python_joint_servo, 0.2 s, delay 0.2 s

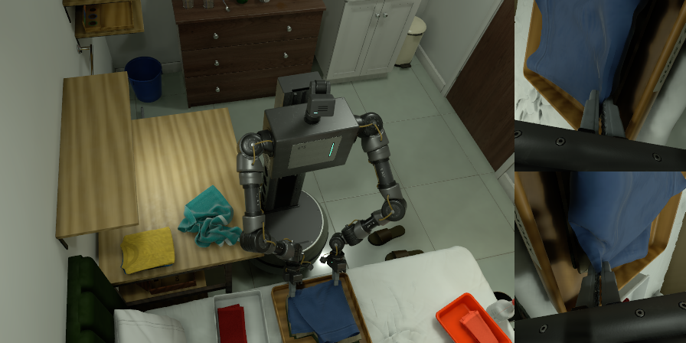R joints 59 12 -125 81 -32 -67 -126, 522 -152 519, 67 -16 -73, 74 14 65, 5. L joints 57 13 -128 82 4 -55 38, 520 68 520, 67 -16 -72, -74 -7 -67, 6. Torso joints 627. Base. Camera 1050 -561 2429, -54 19 -82, 26 96 5
right.servo_j([1.030, 0.204, -2.182, 1.411, -0.551, -1.163, -2.194])
right.gripper.move(0.005)
left.servo_j([0.996, 0.224, -2.235, 1.429, 0.068, -0.968, 0.658])
left.gripper.move(0.006)
torso.move(0.627)
base.move(0.000, 0.000, 0.000)

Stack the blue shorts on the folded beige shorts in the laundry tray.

right.servo_j([1.016, 0.186, -2.175, 1.383, -0.559, -1.162, -2.198])
right.gripper.move(0.000)
left.servo_j([0.974, 0.242, -2.219, 1.419, 0.105, -0.950, 0.600])
left.gripper.move(0.003)
